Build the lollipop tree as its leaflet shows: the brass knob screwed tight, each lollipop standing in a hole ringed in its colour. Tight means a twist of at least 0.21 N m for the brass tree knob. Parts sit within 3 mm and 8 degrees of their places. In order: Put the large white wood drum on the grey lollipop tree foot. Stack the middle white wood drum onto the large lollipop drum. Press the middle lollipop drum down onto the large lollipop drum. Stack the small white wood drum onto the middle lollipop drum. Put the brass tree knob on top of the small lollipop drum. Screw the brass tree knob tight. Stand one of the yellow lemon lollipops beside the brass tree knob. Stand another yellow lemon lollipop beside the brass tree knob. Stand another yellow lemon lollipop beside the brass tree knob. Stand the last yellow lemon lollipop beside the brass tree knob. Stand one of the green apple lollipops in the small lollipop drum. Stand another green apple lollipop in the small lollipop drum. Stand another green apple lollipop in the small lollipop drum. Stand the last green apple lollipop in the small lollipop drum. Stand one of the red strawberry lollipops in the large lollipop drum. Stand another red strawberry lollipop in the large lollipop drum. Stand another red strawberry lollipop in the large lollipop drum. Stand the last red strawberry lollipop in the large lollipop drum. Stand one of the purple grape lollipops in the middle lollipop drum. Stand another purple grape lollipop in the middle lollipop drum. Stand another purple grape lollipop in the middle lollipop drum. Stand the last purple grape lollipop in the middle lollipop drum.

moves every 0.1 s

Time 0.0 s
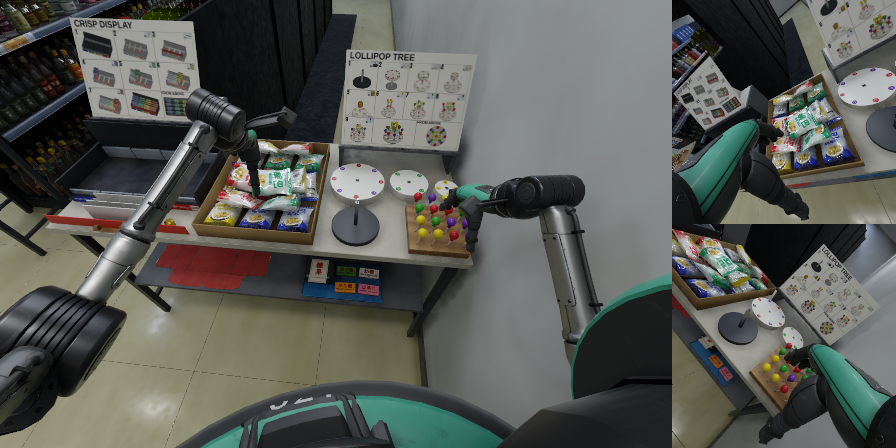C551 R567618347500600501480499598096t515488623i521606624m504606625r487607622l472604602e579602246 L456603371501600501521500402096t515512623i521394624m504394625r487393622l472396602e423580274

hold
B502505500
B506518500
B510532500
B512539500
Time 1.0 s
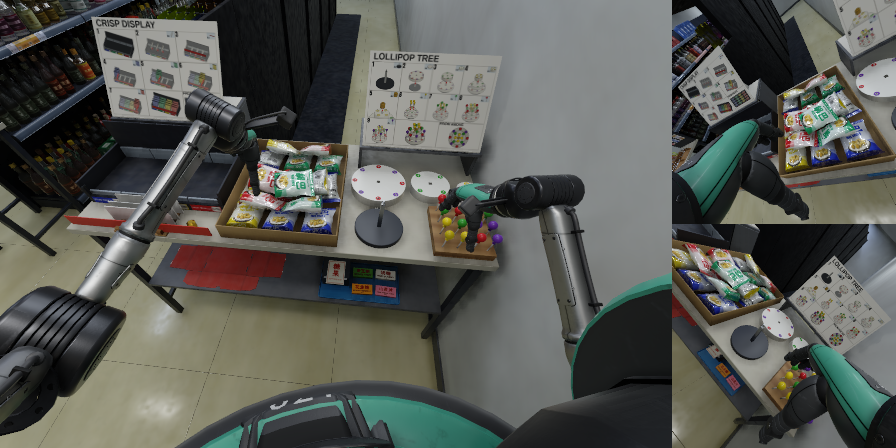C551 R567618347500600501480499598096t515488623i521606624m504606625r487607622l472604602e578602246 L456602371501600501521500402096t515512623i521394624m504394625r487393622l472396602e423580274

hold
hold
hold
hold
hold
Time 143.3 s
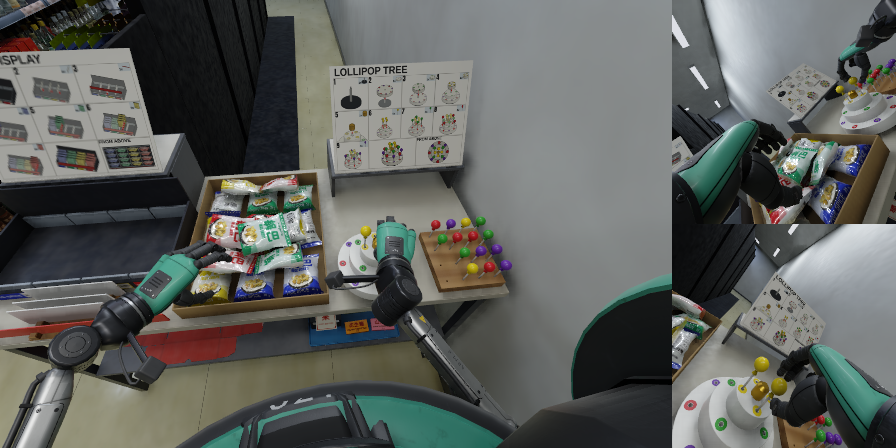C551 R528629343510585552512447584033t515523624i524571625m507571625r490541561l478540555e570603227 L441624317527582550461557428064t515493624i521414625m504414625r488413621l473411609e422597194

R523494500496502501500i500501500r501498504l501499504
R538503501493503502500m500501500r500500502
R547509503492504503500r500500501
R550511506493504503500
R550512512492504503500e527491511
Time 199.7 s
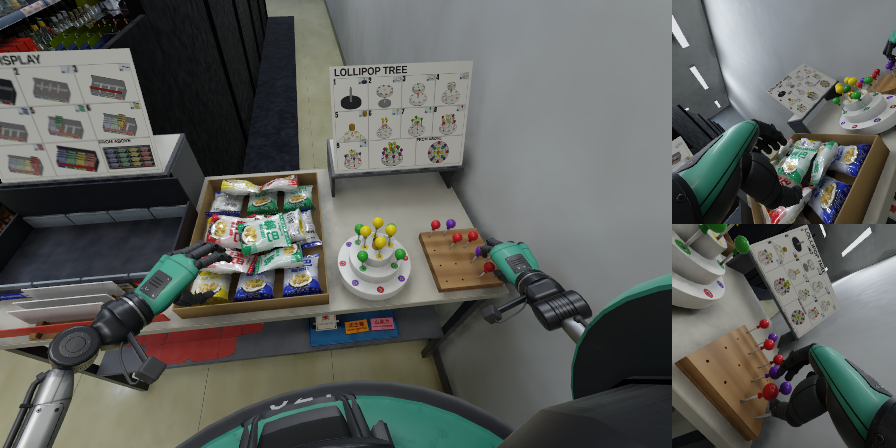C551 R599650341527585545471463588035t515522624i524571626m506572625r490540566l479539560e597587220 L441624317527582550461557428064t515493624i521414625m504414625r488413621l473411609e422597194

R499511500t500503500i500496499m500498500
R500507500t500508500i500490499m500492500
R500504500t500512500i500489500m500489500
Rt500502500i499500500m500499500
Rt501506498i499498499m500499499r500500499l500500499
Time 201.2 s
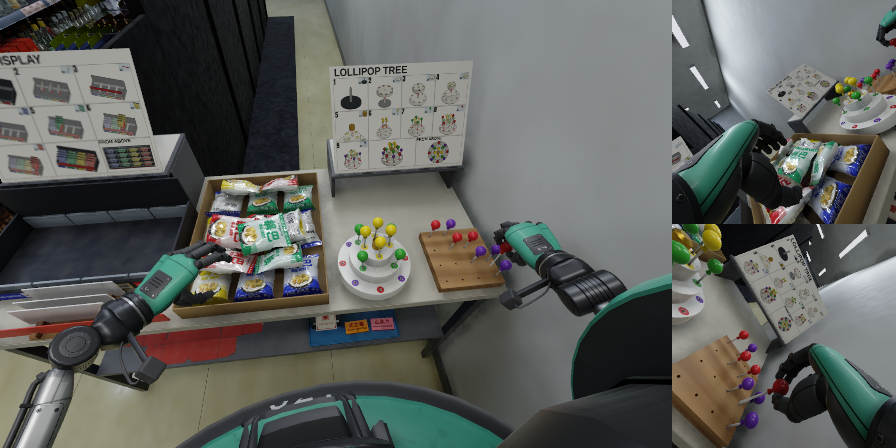C551 R599628341527585545471463588018t515530624i524563625m506564625r490541558l479540553e605578217 L441624317527582550461557428064t515493624i521414625m504414625r488413621l473411609e422597194

R493449501
R479458502
R465468504r499501499l500501499
R454481505
R448490505
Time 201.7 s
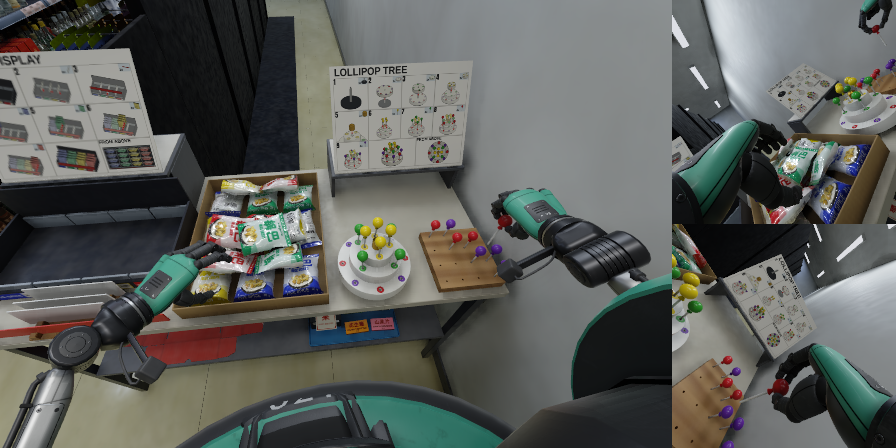C551 R585609342527585545471463588018t515530624i524563625m506564625r490542556l478541551e606578219 L441624317527582550461557428064t515493624i521414625m504414625r488413621l473411609e422597194

R446494505
R446495504
R446496504
R446496504
R446495504
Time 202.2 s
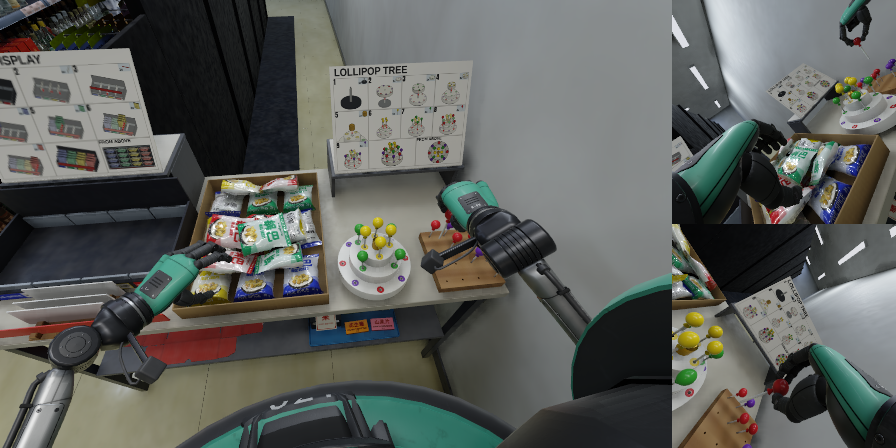C551 R557607345527585545471463588018t515530624i524563625m506564625r490542556l478541551e593593230 L441624317527582550461557428064t515493624i521414625m504414625r488413621l473411609e422597194

R446495504e471523530
R446496505e468521530
R447496505
R447495504
R446496504
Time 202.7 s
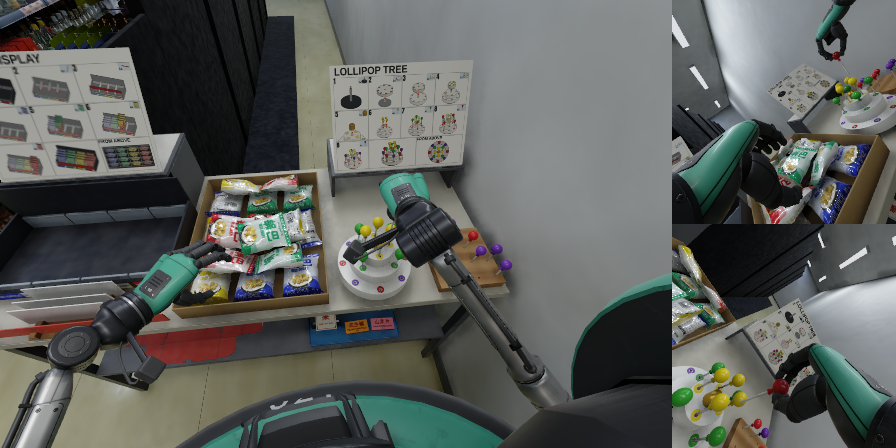C551 R529604347527585545471463588018t515530624i524563625m506564625r490542556l478541551e575604245 L441623317527582550461557428064t515493624i521414625m504414625r488413621l473411609e422597194

R446498504e461508524
R449503504e473502528
R460519503e486500518
R474537502e498499507
R487549500e506500498
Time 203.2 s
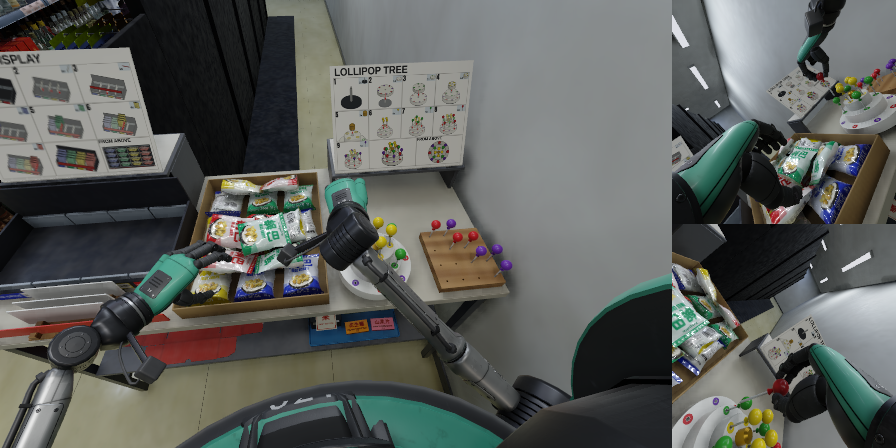C551 R506612349528585544471463588018t515530624i524563625m506564625r490542556l478541551e563606254 L441624317527582550461557428064t515493624i521414625m504414625r488413621l473411609e422597194

R497551499e508500493
R500550499e506500491
R500546499e503500493
R500536500e501500496
R500525500
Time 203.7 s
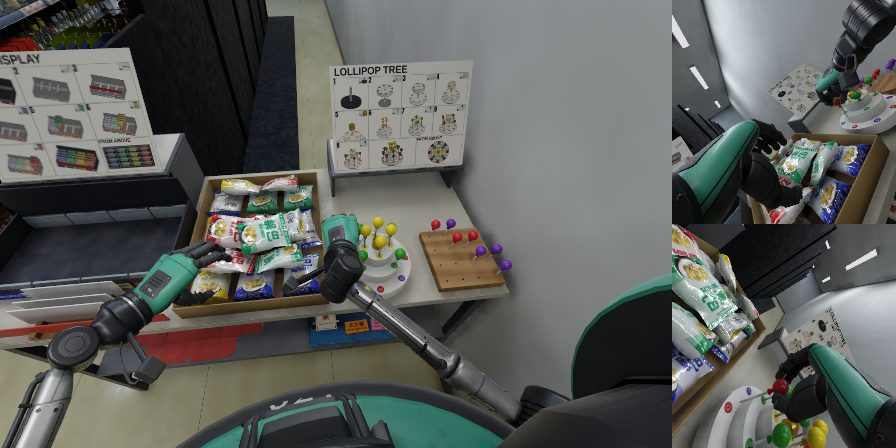C551 R505636349527585545471463588018t515530624i524563625m506564625r490542556l478541551e565606251 L441623317527582550461557428064t515493624i521414625m504414625r488413621l473411609e422597194

R500513499
R500505499
hold
hold
hold
R501501500501500499500
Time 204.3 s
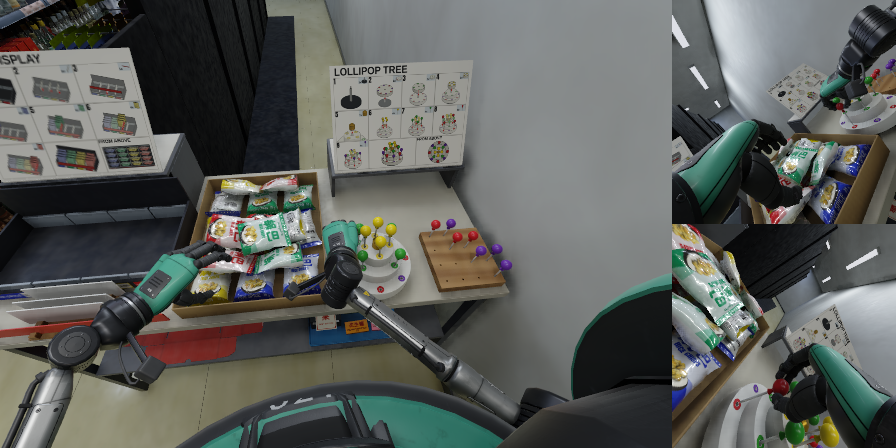C551 R505639349527585545471463588018t515530624i524563625m506564625r490542556l478541551e565606251 L441623317527582550461557428064t515493624i521414625m504414625r488413621l473411609e422597194

R500503500503500497500
R499505500504500496500t500511497r500501500
R499505500503500496500
R499505499
R500504499
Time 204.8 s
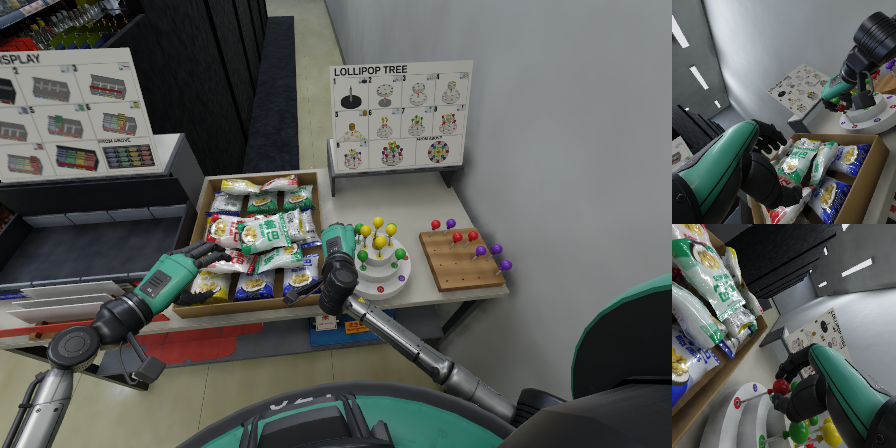C551 R505641349531582548469461587018t515530624i524563625m506565625r490543556l478541551e564606251 L441623317527582550461557428064t515493624i521414625m504414625r488413621l473411609e422597194

R500503500
R500502500
R500502500
R500503500
R500504500
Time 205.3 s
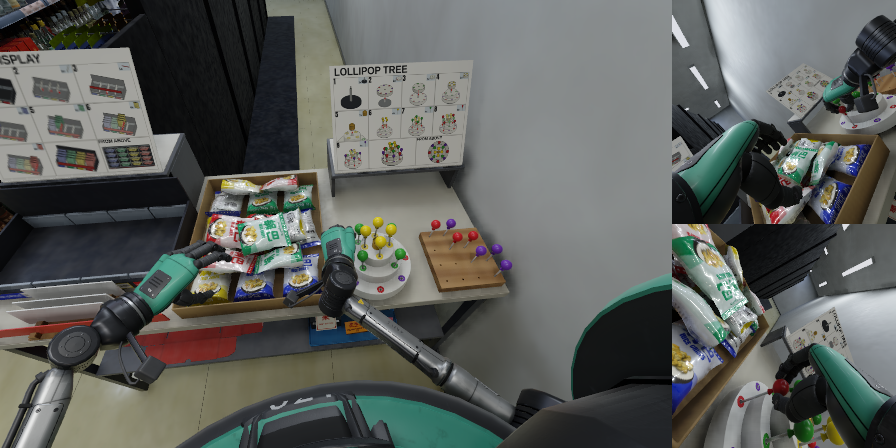C551 R505643349531582548469461587018t515530624i524563625m506565625r490543556l478541551e564606251 L441623317527582550461557428064t515493624i521414625m504414625r488413621l473411609e422597194

R500505500
R500505500
R500505500
R500505500
R500506500t500508498i499495499m500495498
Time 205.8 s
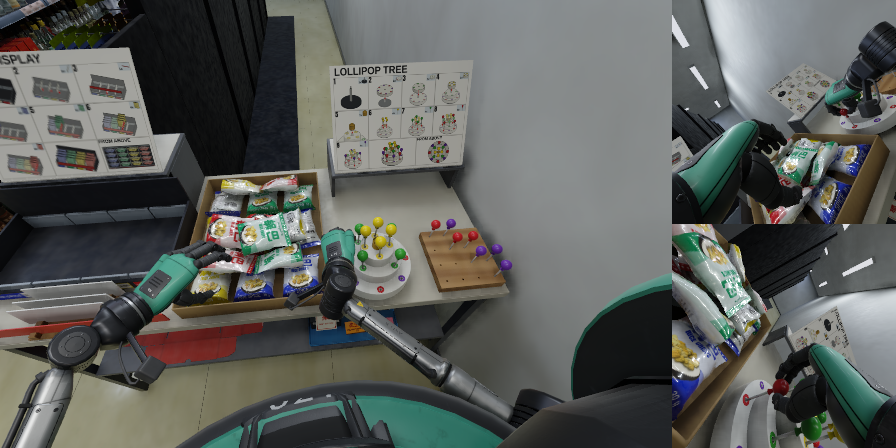C551 R505646349531582548469461587018t515530624i524563625m506565625r490543556l478541551e564606251 L441623317527582550461557428064t515493624i521414625m504414625r488413621l473411609e422597194

R500504500t500502500i500499500m500499500
R500502500t500499500i500501500m500501500
Rt500499500i500502500m500502500
Rt500499500i500502500m500502500
Rt500498500i500503500m500502500
Rt500496500i500504500m500504500
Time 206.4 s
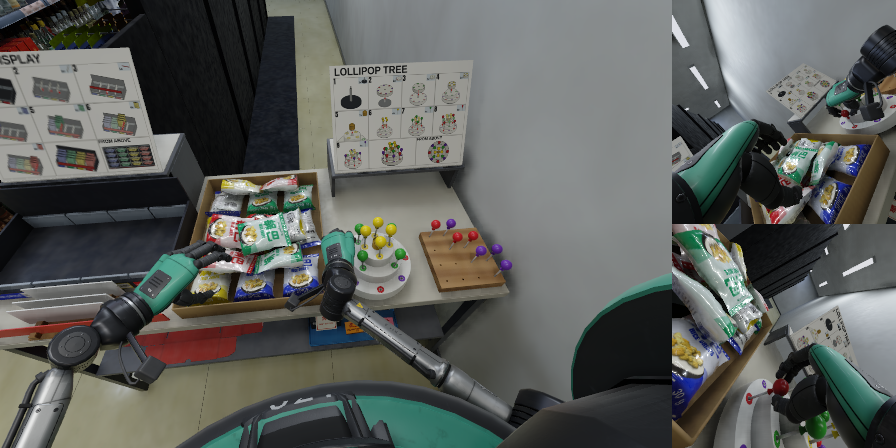C551 R505647349531582548469461587023t515528624i524566625m506567625r490543556l478541551e564606251 L441623317527582550461557428064t515493624i521414625m504414625r488413621l473411609e422597194

Rm500503500r500499501l500499501
Rt500497500i500503500r500498504
R500497500t500497500i500503500m500502500r500499503l500499504
R500488500r500499507
R501475500t501498500l501499506
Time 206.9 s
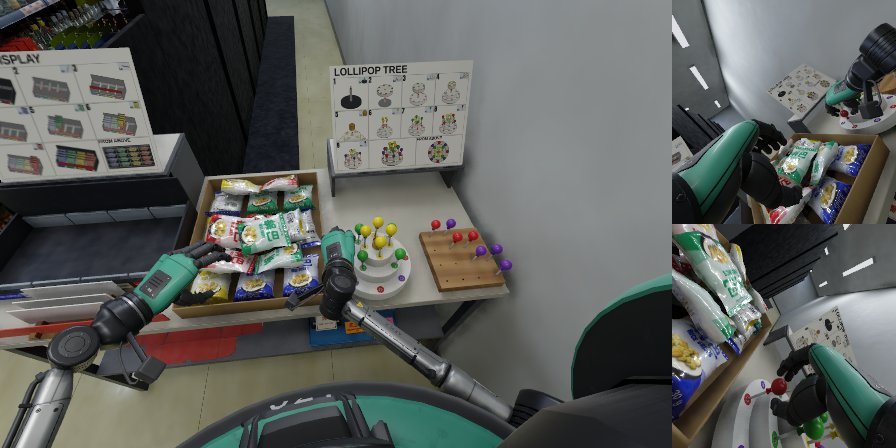C551 R505645349531582548469461587033t514523624i524571625m506571625r490541560l478540554e564606251 L441623317527582550461557428064t515493624i521414625m504414625r488413621l473411609e422597194

R501462500
R500452500r500500502l501499504e504499504
R500446500r500500502
R502446501
R510453503
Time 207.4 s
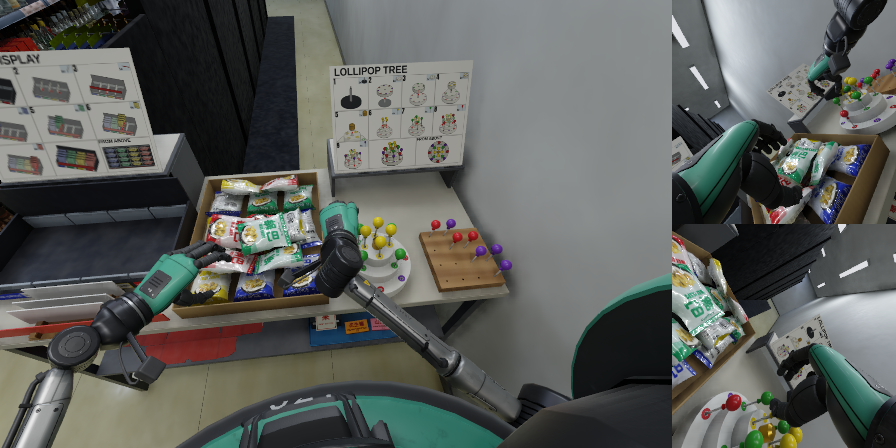C551 R505621349531582548469461587034t515522624i524571625m506572625r490541566l479539559e565606253 L441623317527582550461557428064t515493624i521414625m504414625r488413621l473411609e422597194

R520464505501501500500
R531484507502505504500
R540502508503510508500
R547513510503511509500e523495485
R551517510503511508500e526494485
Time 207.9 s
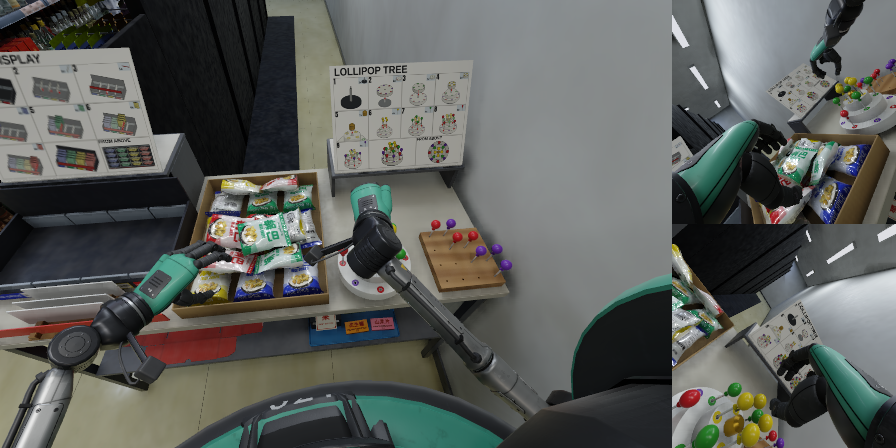C551 R522614352529583548482455588034t515522624i524571625m506572625r490541566l479539559e572604249 L441623317527582550461557428064t515493624i521414625m504414625r488413621l473411609e422597194

R552519511503511508500
R552520511503510508500
R552519511503510508500
R552519510503510507500
R552519510503511507500e512494490
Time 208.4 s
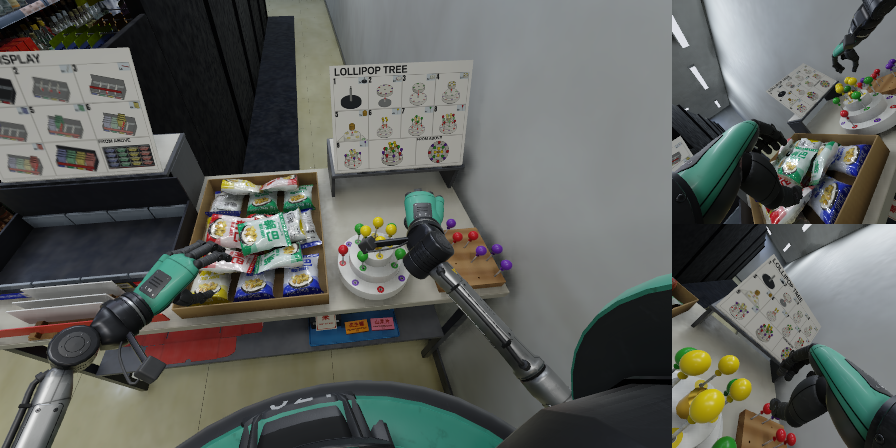C551 R549624358525584547505450586034t515522624i524571625m506572625r490541566l479539559e582601242 L441623317527582550461557428064t515493624i521414625m504414625r488413621l473411609e422597194

R551519510503511508500
R551519510503510508500
R548518510503510507500
R540515508503510507500
R531513506503510507500
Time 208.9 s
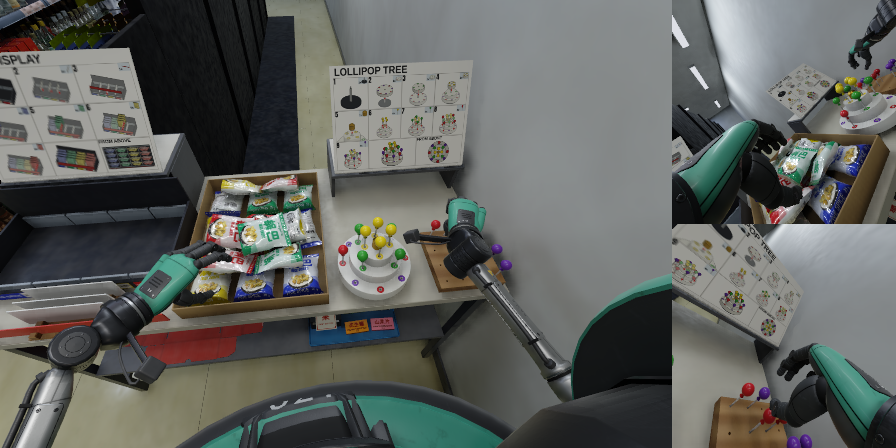C551 R575634363522585547528448581034t515522624i524571625m506572625r490541566l479539559e585600239 L441623317527582550461557428064t515493624i521414625m504414625r488413621l473411609e422597194

R527518505502506505500e499501502
R523524505e502499504
R516525503
R507521501
R501513500
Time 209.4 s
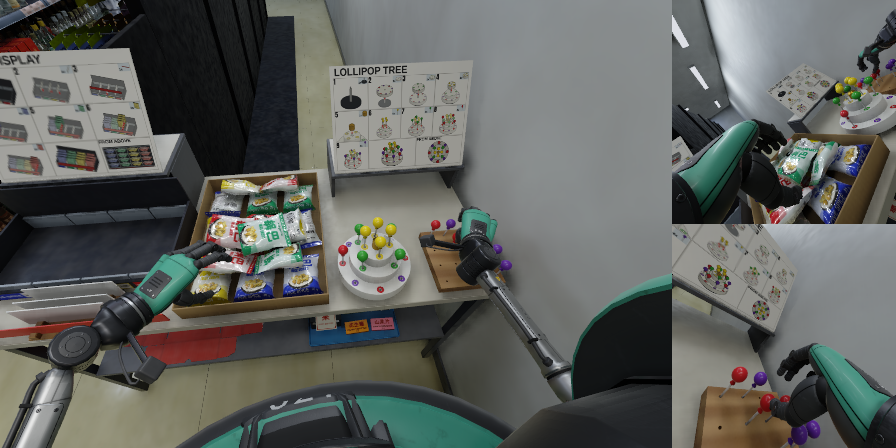C551 R584645365520586548535448578034t515522624i524571625m506572625r490541566l479539559e583600240 L441624317527582550461557428064t515493624i521414625m504414625r488413621l473411609e422597194

hold
R500500500
hold
hold
hold
R500507499
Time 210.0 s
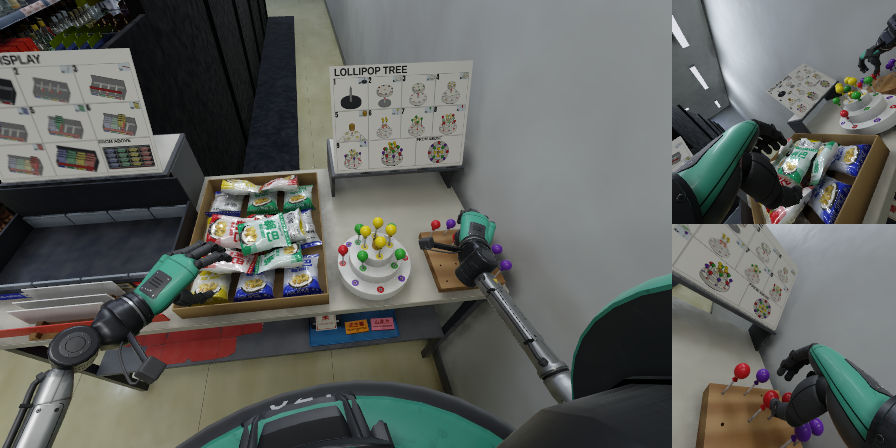C551 R585647365520585548535448578034t515522624i524571625m506572625r490541566l479539559e582601240 L441624317527582550461557428064t515493624i521414625m504414625r488413621l473411609e422597194

R501514498
R500515499
R500512500t500502500i500498500m500497500
R500507500t500507500i500492500m500492500
R500504499t500511500i500489500m500488500
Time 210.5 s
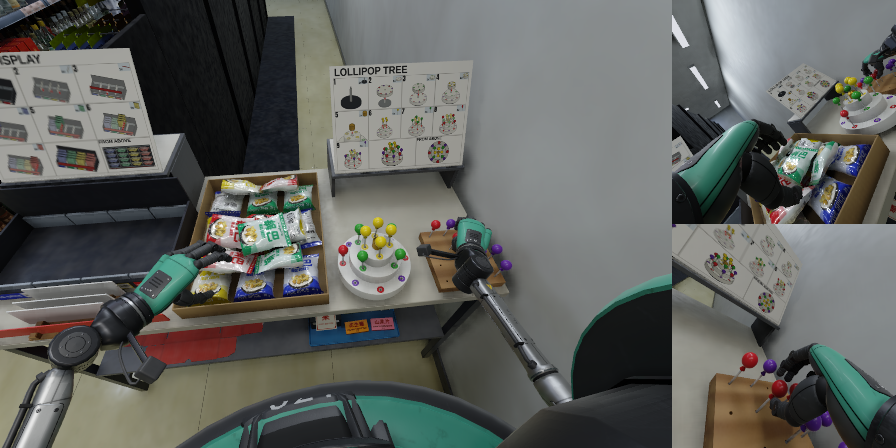C551 R585653364520585548535448578029t515524624i524569625m506569625r490541566l479539559e579602241 L441624317527582550461557428064t515493624i521414625m504414625r488413621l473411609e422597194

R500501500t500510500i500493500m500495500
Rt500498500m500500499
Rt500503499i499498499m500497498r500500499
Rt501508497i498495498m500493497r500500497l500501498
R500499500i499496499m500494499l501500497
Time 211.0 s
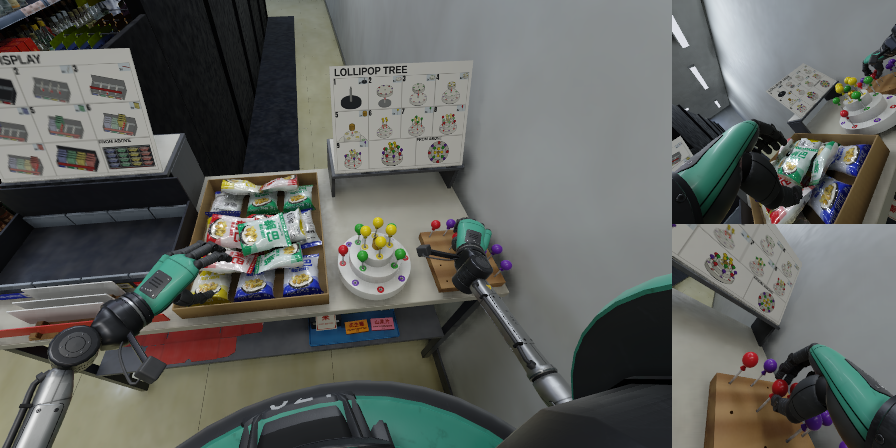C551 R585653365520585548535448578020t515528624i524563625m506564625r490541565l479539559e579602241 L441624317527582550461557428064t515493624i521414625m504414625r488413621l473411609e422597194

R501490500t501509498m500496499r500500497l501500497
R499480499r500500497l501501498
R493473492500501500500t500509498l501500498e511495491
R486472484m500495498r500500497l500500498
R477479474t500510497i499495498l500500498
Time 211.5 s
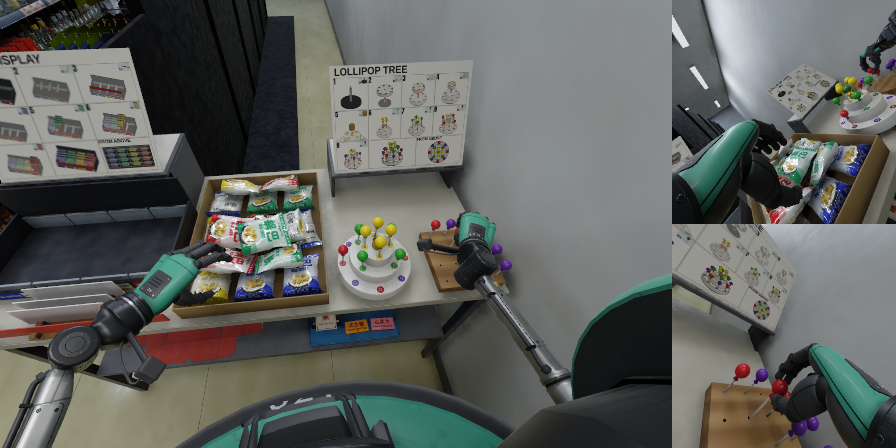C551 R582643361521585548535448578020t515529624i524563626m506564625r490541561l479539555e583600237 L441624317527582550461557428064t515493624i521414625m504414625r488413621l473411609e422597194

R469488467t500511497r500501497l500500498
R464493463t501513496i499494498m499494497r500501497l500501498
R463494462l500501498e486497468
R464493462r500501498
R464494463e487494472
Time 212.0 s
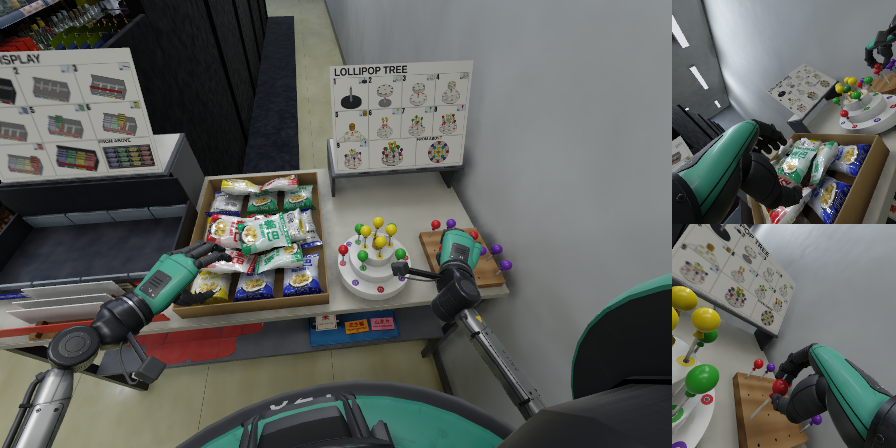C551 R564638342521585548535448578019t515529624i524563625m506563625r490542557l478541552e576599221 L441623317527582550461557428064t515493624i521414625m504414625r488413621l473411609e422597194

R462494466t501512497m500494498l500501499e495494481
R458494472r499501499e497496490
R453494481e496502503
R450494489e493508515
R451497496e490512521
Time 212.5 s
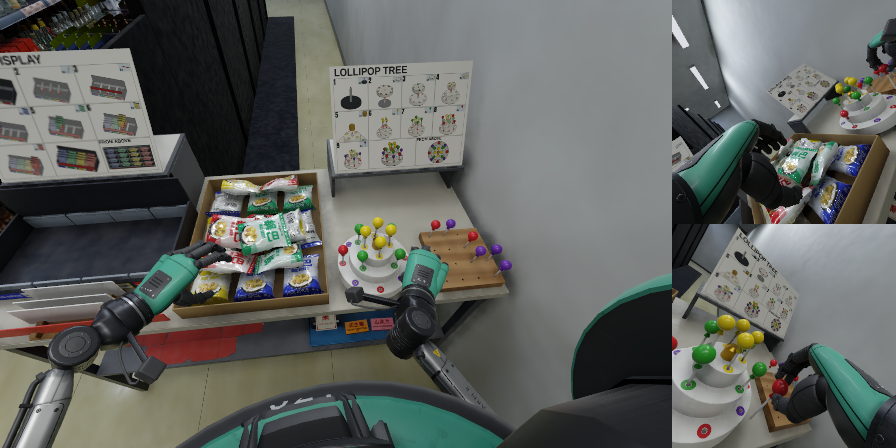C551 R542635330521585548535448578019t515529624i524563625m506563625r490543556l478542551e573599218 L441624317527582550461557428064t515493624i521414625m504414625r488413621l473411609e422597194

R456501499499499500500e488512523
R471508500e495508520
R487513500e500504513
R497511500500500500500
R500505500
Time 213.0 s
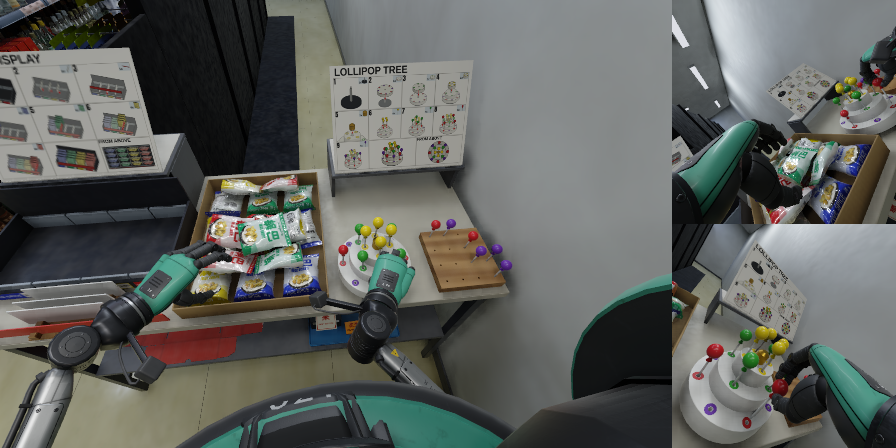C551 R529639329521585547535448578019t515529624i524563625m506563625r490543556l478542551e570602226 L441624317527582550461557428064t515493624i521414625m504414625r488413621l473411609e422597194

R500501500
hold
hold
R500501500500500499500
R500503501501500497500
R500505501501499497500
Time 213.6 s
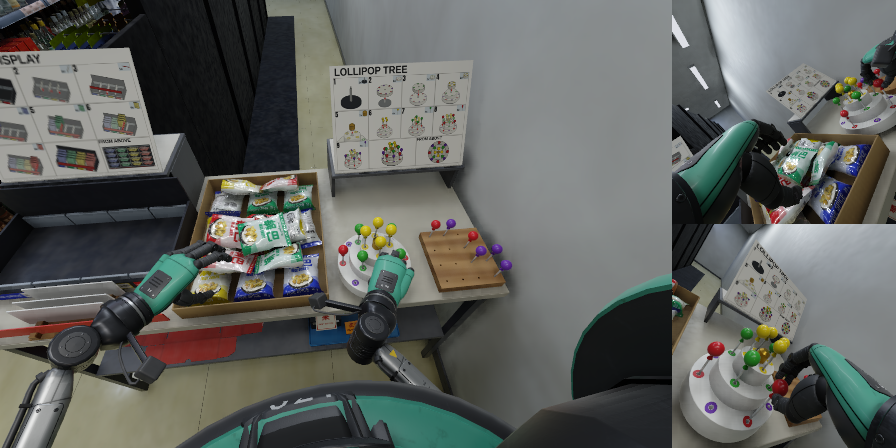C551 R529640329523585548534447578019t515529624i524563625m506563625r490543556l478542551e570602226 L441623317527582550461557428064t515493624i521414625m504414625r488413621l473411609e422597194

R499505500501499497500
R499505500
R500504500
R500503500
R500503500t500512496
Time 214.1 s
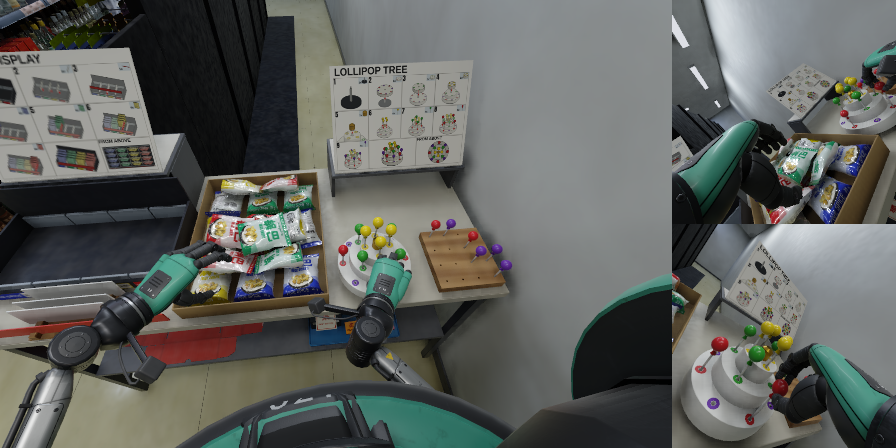C551 R529642330525584549532446578019t515529624i524563625m506563625r490543556l478542551e570603227 L441624317527582550461557428064t515493624i521414625m504414625r488413621l473411609e422597194

R500503500
R501502500
R500503500
R500505500
R500505500
